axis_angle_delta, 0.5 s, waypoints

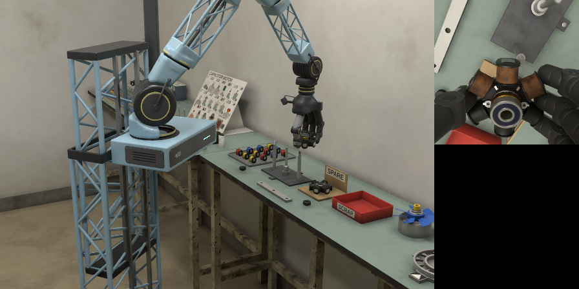R 429 474 191, 0 1 -100, 21 98 1, 62, tips 0 -45 175, 30 41 178, 0 41 178, -30 41 178. Base. Camera 969 -1486 793, -40 87 -30, 91 42 -1

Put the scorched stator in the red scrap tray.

position: 10.9 -9.5 -0.3; rotation: -0.01 -0.01 1.00 30.4; gripper: 4.7; thumb: 0.0 3.3 -0.9; index: 0.0 -2.0 -0.4; middle: 0.0 -1.9 -0.4; ring: 0.0 -2.0 -0.4
base: 0.0 0.0 0.0
